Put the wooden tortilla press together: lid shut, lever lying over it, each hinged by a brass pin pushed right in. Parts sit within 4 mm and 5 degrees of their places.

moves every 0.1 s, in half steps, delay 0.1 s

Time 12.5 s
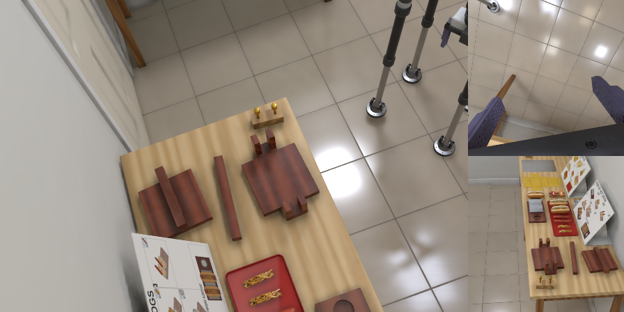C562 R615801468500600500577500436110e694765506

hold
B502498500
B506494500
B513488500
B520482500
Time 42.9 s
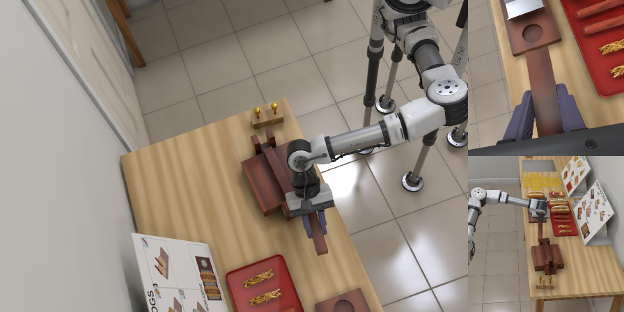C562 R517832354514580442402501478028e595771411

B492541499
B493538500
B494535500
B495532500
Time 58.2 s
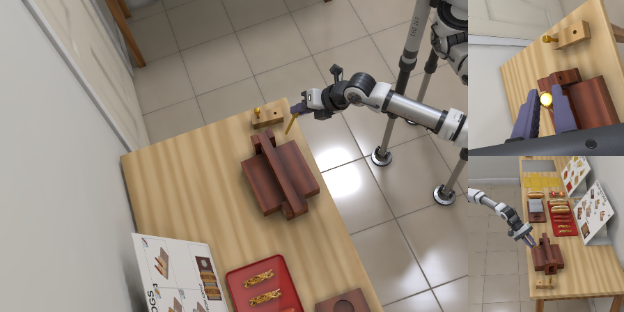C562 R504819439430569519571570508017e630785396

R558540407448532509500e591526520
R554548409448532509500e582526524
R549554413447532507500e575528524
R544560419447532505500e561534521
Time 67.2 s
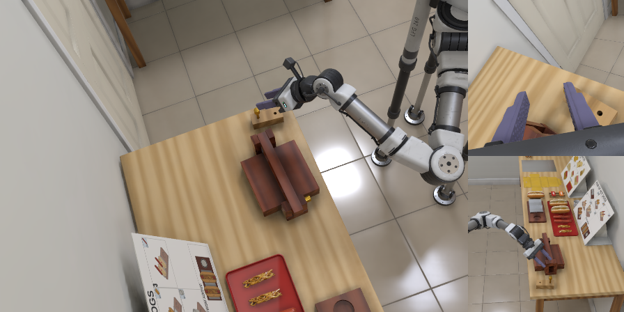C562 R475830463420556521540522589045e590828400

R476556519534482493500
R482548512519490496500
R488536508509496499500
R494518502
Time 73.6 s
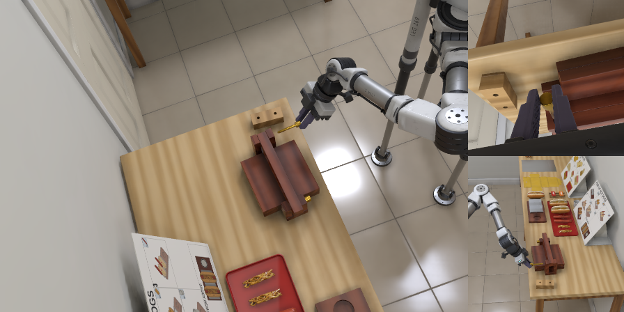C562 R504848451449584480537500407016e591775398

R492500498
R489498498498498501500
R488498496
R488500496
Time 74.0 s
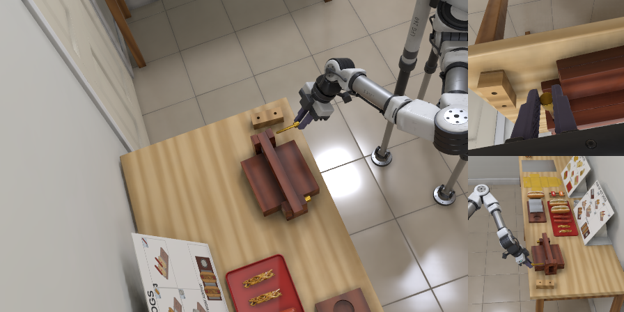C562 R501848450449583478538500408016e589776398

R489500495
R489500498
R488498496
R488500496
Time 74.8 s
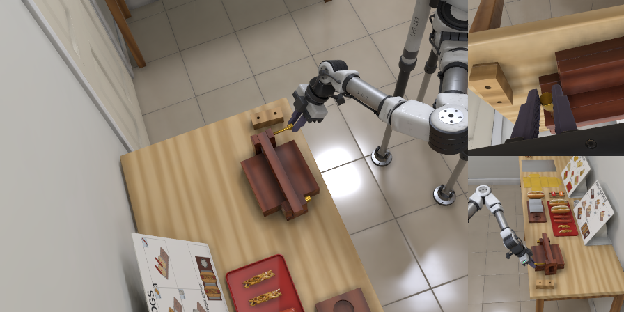C562 R497848449449583479538500407016e587776399

R489500495
R489500495
R489498495
R488500496
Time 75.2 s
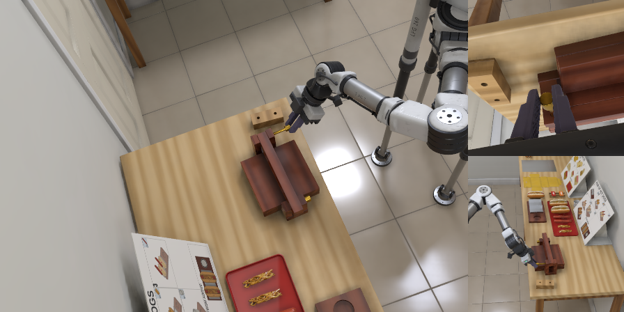C562 R495848448449583479538500407016e587776399

R487500495
R489500495
R489500495
R489500495
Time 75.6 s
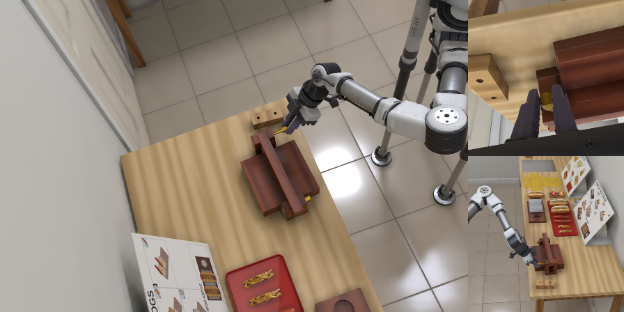C562 R492848447449583479538500407016e585776399

R488500496
R489500495
R489498495
R489498495
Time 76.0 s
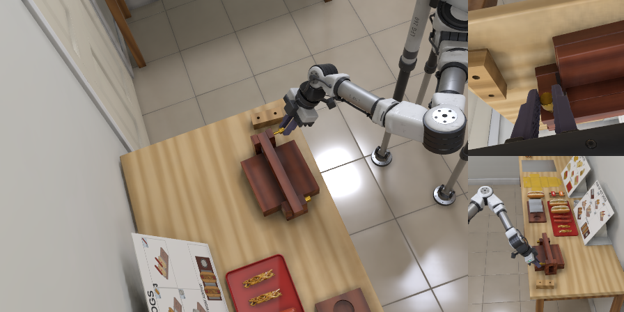C562 R490848446449583479538500407016e584777399

R488498496
R488500496
R489500495
R489500495
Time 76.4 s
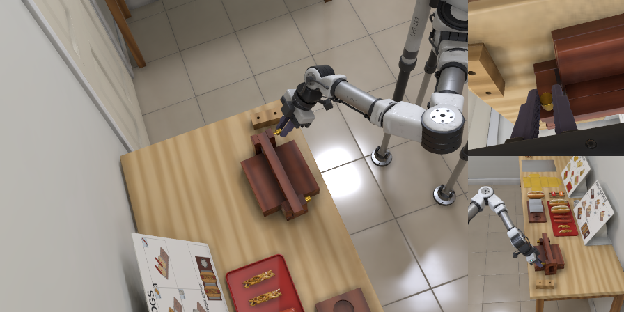C562 R488848445449583478538499408016e583777400

R492500496
R493500497
R495500496
R493498497
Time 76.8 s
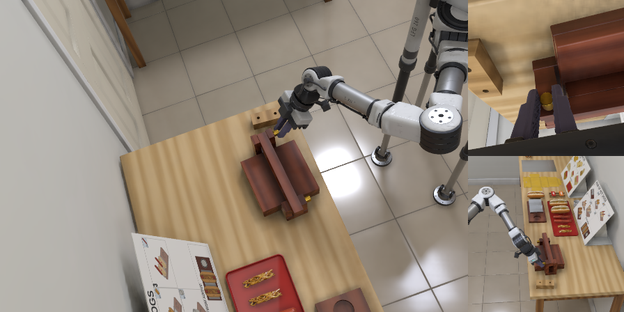C562 R487848444449583478538499407016e583777400

hold
R500500500
hold
hold
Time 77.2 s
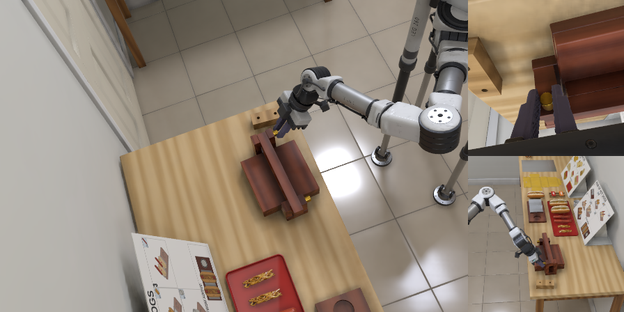C562 R486848444449583478538499407016e582777400

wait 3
R500500500500500500518
hold
hold
R500498500
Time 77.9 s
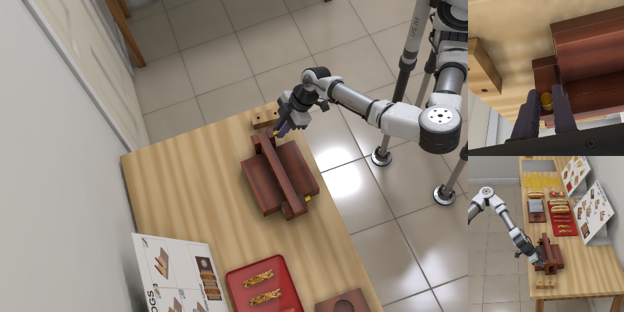C562 R486849444449583479538499407032e582777400

hold
hold
hold
R506492501
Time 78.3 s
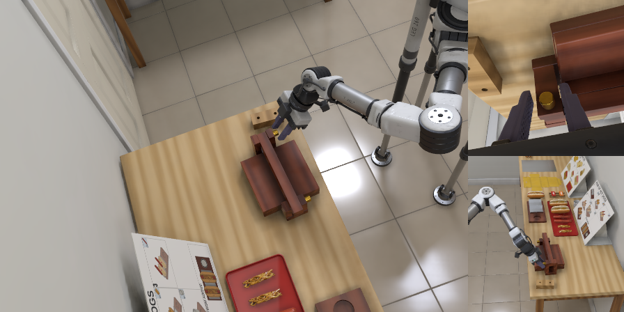C562 R486848444449583478538499407034e582777400

R513480505
R527458508
R541440513500500500540
R553424517500500500540e546476493
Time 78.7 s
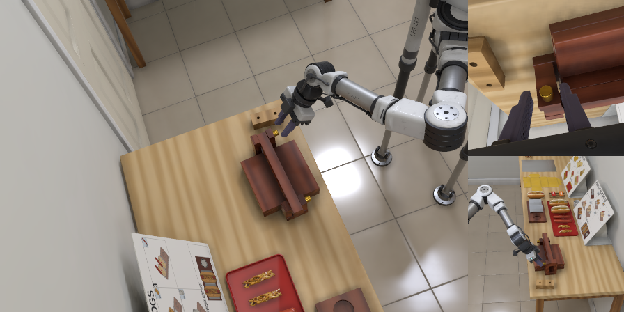C562 R491841446449583478538500408034e587772400

R558416518500500500540e548494489
R560416517502500499540
R556420515502500499540
R545438513500500500540e535488498
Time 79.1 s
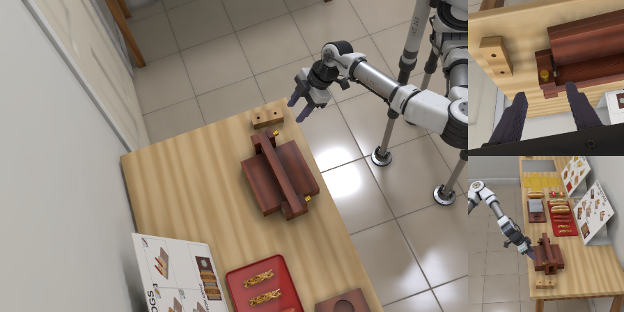C562 R504822450448583479538500408070e597768399

R530458508500500500540e514518493
R514482503499500498536e500526490
hold
R501500502
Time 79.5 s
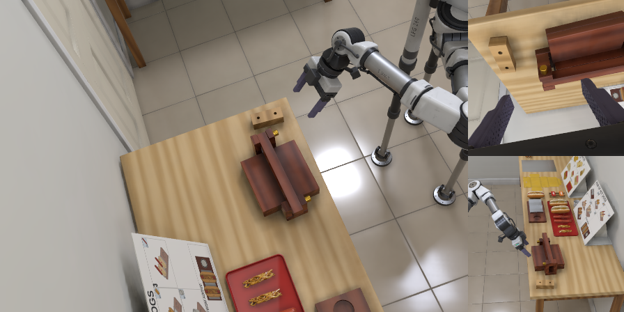C562 R507819450449583478538499407100e599771398

hold
hold
hold
hold
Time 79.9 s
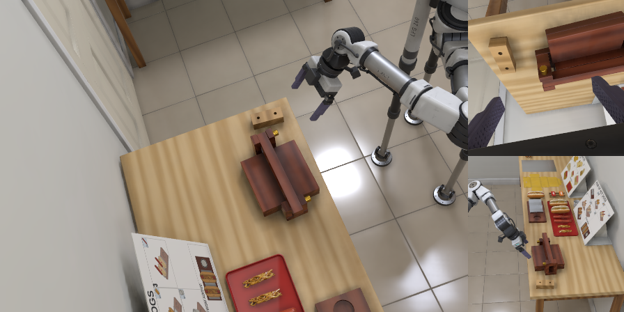C562 R507819451449583478538499408110e599771398

hold
hold
hold
hold
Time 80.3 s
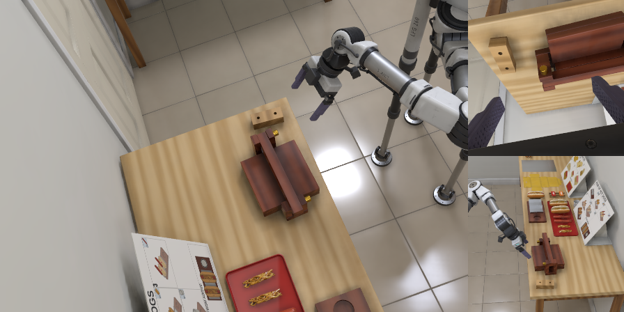C562 R507819451449583478538499408110e599771398

hold
hold
hold
hold
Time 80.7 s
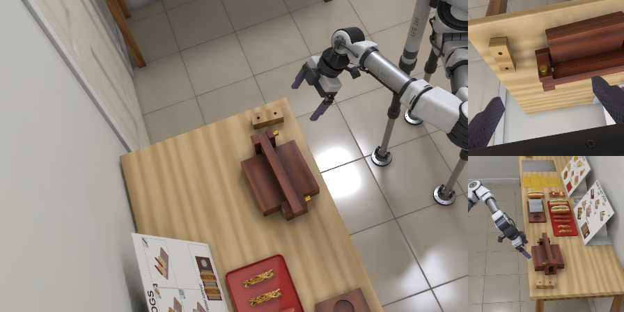C562 R507819451449583478538499408110e599771398

done
